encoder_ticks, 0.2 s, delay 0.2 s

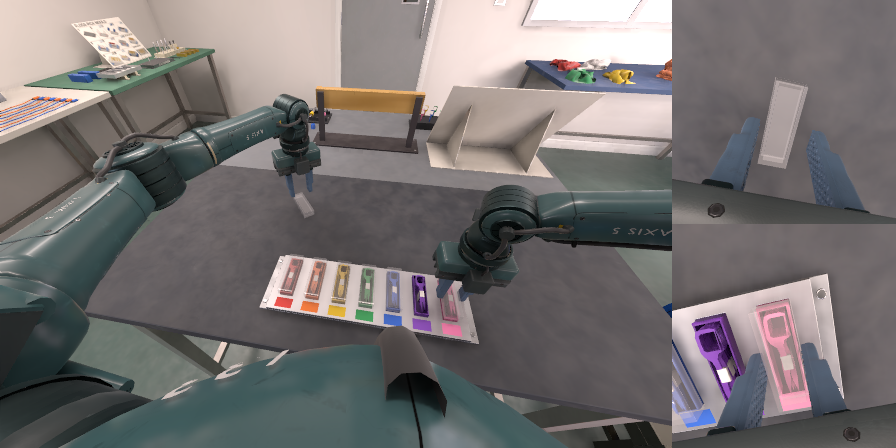R joints 103 40 -118 118 -90 68 72, 382 -149 43, 0 1 -100, 7 -100 -1, 30. L joints 79 28 -77 57 -103 91 68, 605 233 58, 1 1 -100, 64 -77 0, 41. Torso joints 391. Base. Head 13 46. Camera 108 18 470, 68 16 -72, 22 -97 0
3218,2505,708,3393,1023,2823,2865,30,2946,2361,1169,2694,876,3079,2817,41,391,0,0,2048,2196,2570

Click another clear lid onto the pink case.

3197,2500,699,3384,1002,2808,2868,21,2921,2363,1163,2709,867,3056,2836,41,390,0,0,2048,2196,2570
